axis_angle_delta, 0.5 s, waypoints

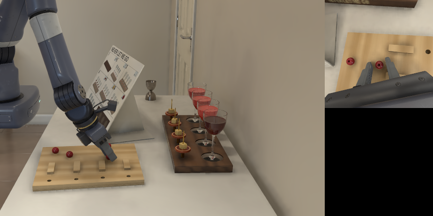R 446 -253 854, 44 23 -87, 46 -89 0, 35. Base. Camera 500 -1331 1348, 9 95 -31, 100 -8 3

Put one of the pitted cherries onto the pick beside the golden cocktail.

position: 0.0 0.0 0.0; gripper: 1.3
base: 0.0 0.0 0.0
